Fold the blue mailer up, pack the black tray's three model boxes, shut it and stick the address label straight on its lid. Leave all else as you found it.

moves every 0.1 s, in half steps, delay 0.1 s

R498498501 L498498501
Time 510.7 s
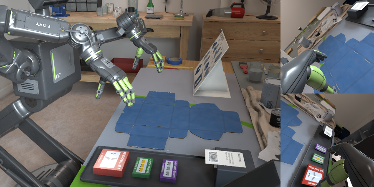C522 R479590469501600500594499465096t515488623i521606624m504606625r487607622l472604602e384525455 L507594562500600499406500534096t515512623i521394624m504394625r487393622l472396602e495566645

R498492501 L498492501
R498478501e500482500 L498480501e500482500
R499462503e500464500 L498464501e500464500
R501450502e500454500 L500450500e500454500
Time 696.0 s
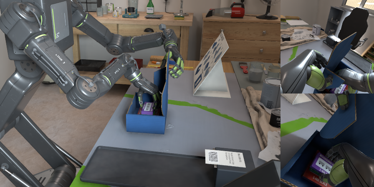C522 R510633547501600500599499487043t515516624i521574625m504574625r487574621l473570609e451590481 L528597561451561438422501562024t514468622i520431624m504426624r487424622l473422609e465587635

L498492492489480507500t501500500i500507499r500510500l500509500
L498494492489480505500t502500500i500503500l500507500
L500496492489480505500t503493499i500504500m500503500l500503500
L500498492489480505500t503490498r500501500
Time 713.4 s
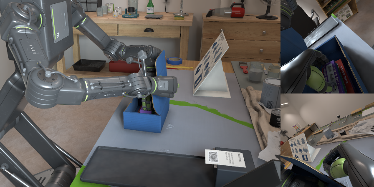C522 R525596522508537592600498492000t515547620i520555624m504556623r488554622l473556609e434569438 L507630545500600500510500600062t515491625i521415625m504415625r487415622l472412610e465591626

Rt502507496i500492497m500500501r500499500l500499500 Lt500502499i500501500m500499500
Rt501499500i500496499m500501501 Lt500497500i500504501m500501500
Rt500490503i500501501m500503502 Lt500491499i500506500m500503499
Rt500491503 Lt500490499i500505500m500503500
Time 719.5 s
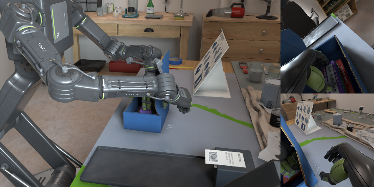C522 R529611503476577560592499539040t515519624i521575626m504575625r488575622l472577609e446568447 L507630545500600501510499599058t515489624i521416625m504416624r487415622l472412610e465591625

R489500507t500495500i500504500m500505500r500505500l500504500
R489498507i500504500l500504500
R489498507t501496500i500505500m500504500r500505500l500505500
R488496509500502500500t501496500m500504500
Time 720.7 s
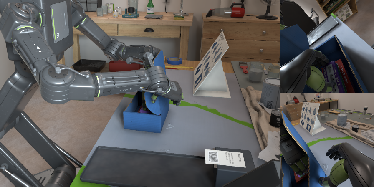C522 R521607511473575560591499541066t511506624i521587626m504587626r488587622l473589609e442567443 L507630545500600500510499599058t515489624i521416625m504417624r487415622l472412610e465591625

Rt507498500
R499496504500500500500t507500500
Rt507501500
R499494506t504505501i500498500m500497500r500498500l499499500
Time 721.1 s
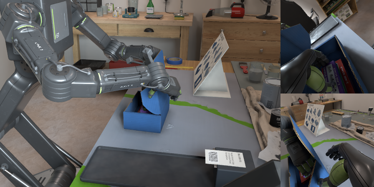C522 R519604514471574560589499545069t514503624i521587626m504587625r488587622l473588609e443566443 L507630545500600500510499599058t515489624i521416625m504417624r487415622l472412610e465591625

R499486513507506503500t501510501i500496500
R499478521512510505500t501520500i500491500m501495500r500496500l499497499
R499474523514510507500t503530496i500486499m501492499
R499472523516512506500t505532493i500484498m500490498r500495500l500497499
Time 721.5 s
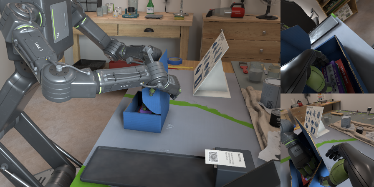C522 R519601516471570565591499541052t512514625i521580626m504583625r488584622l473584610e443567443 L507630545500600501510499599058t515490624i521416625m504417624r487415622l472412610e465591625

R501476520515514505500t503495500i500502500m500498500
R500482516514516505500t503487502i501503501m500499501r500495500l500496500
R501488512513518503500t503483503i501504501r500496500 Lt501500501i500499500m500499501
R500496508511518504500t502496501i500498500m500496500r500495500l500496500
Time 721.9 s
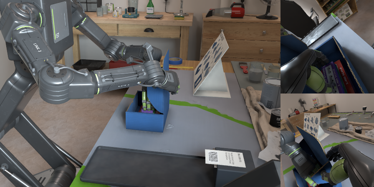C522 R520597519475563574594499533043t513519624i521577625m504578625r488580622l473581609e441567442 L507630545501600501510499599061t514491624i521416625m504416625r487415622l472412610e465591625

R499498506511518504500t502509499i500496499m500499499r500494500l500494500 Lt502500501
R502496508511518502500t502512499i500496499l500495500
R502496508511520502500t502510499m500501500r500497500
R500498508513520501500t502507499i500498500r500498500l500498500 Lt503500500
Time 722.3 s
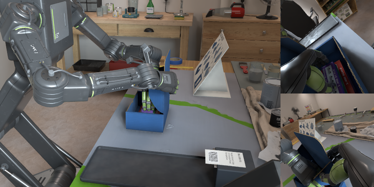C522 R520596521484556581598498520040t514519624i521574625m504576625r488573622l472575609e437569440 L507630545501600501510499599062t514492624i521415625m504415626r487415622l472412610e465591625

R500498508513520501500i500497500m500499500r500498500
R501498506511520502500t502504500i500497500m500498500r500498500l500498500
R501498506508520500500i500497500m500498500
R501500506508520500500t501503500i500497500m500498500r500498500l500498500 Lt503500501
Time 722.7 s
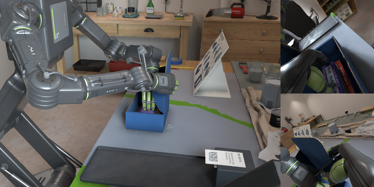C522 R521596522496548588600498505034t514524623i521572625m504575625r488571622l472573609e434569438 L507630545501600501510498599062t514492624i521415625m504415626r487415622l472412610e465591625

R501500506510520500500t501504500i500497500m500498500r500498500l500498500
R501500506510520500500t501505500m500498500r500498500l500498500
R500500508510520500500m500498500r500498500l500498500
R500500508510520500500t501504499i500498499m500497500r500498500l500498500 Lt504499500
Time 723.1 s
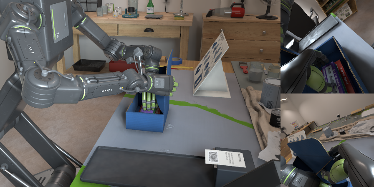C522 R522596522511541591599498489028t514528624i521569625m504572625r488568622l472570609e432569437 L507630545501600501510499599062t514492625i521415625m504415626r487415622l472412610e465590625

R501500506t502504499i500497499r500497500l500497500
R500500502502506500500i500497500m500498500
Rt501504499i500497500
Rt501506499i500496500m500498500r500498499
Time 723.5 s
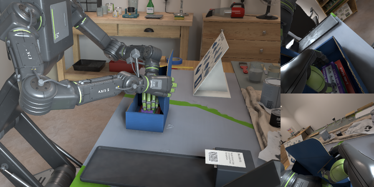C522 R522596523518537591598498481024t514529623i521567625m504569625r488566622l472567609e429575439 L507630545501600501510499599062t515492624i521415625m504415626r487415622l472412610e465590625

Rt501507499i500495499l500499500
Rt501509499i500495499m500498500
Rt501509498i500494499m500497500l500498500
Rt501509497i499493498m500496499r500498500l500498500
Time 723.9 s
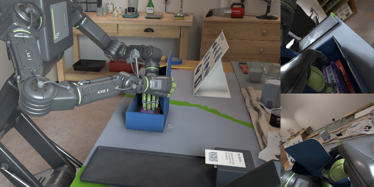C522 R522596523518537591598498481019t515533623i521565625m504568625r488565621l472566609e429575439 L507630545501600501510498599062t515492624i521415625m504415626r487415622l472412610e465590625

Rt501509497i499492498m500496499r500499500l500497500
Rt501509497i500492498m500497499r500499500
Rr500499500
Rt500507498i500493498
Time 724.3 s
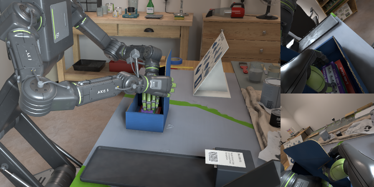C522 R522596523518537591598498481009t515538622i521561624m504563624r488564621l472563609e429575439 L507630545501600501510499599062t515492624i521415625m504415626r487415622l472412610e465590625

Rm500499500r500499500l500499500
Ri499494498m500498500r500499500
Ri499494498r500499500l500498500
Rt500505498r500499500 L495510503
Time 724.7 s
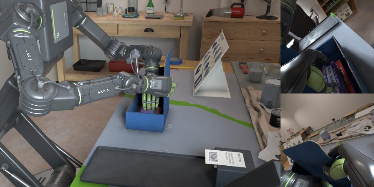C522 R522596523518537591598499481005t515540621i521560624m504561624r488562621l472562609e429576439 L507630545501600501510499599062t515492624i521415625m504415626r487415622l472412610e465590625

Ri500493498m500499500r500499500 L495486503
Rt500509497i500492498m500498500r500498500 L495454503t504501501i500499500m500499500r500499500l500499500
Rt500510497 L490426509496492499500t500501500
Rt500508498i500493498 L479418515498482499500t498503500i500497500m500497500r500497500l500498499
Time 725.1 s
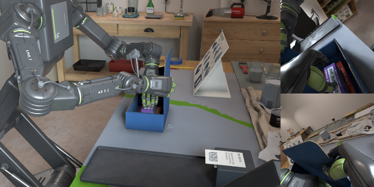C522 R523596523518537591598499481004t515541622i521559624m504560624r488561621l472561609e428575439 L507624545500600501509499600062t518492625i521414625m504414626r487414622l472412609e466590626

Rt500511496i500491497m500498499r500498499 L469416524500474500500t497502500
Rt501515493i499489495m500496498r500497499 L464416529500468502500t498503500i500497500m500497500r500497500l500497499
L465420527500464502500
Rt501516493i499487495m500495498l501498500 L466424522502462501500
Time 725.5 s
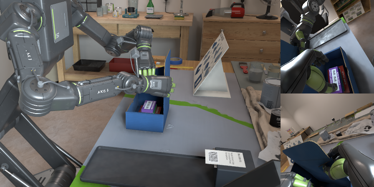C522 R522596523518537591598498481003t515541622i521559624m504560624r487560621l472561609e428575439 L500606551500600500488500599068t515495625i521411625m504411626r487411622l473411609e466587633

L473430515502464501500
Rt501517493i500486495m500495498 L479436507505464503500
Rt501521491i500485494m500494498r501497499l500498499 L484440502505464505500
Rt502524488i499483493m500493497 L487444499505464505500
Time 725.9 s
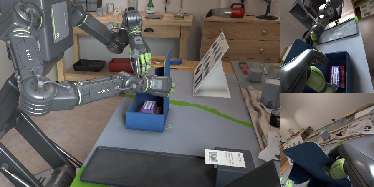C522 R523596523518537591598498481002t515541622i521558624m504559624r487559621l473559609e428575439 L495591553498600503462497592070t515495625i521411625m504411626r487410622l472409608e468584635

Rt501521490i499485494m500494497 L487446499507464504500
Rt502524488i499483493m501493497r500497499 L487444497507464503500e541456474
R486502503497500488500t502525487i499482492 L487444497507464503500e545440481
R469504507494500473500t502527487i498481492m501491497 L487444499505464505500e545434481
